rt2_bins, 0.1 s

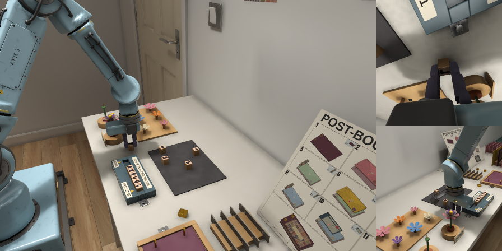R 441 155 32, 0 0 -100, -99 16 0, 17. Camera 269 -642 549, 37 78 -49, 90 -43 -1

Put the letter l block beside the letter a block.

0 126 126 139 128 128 141 215
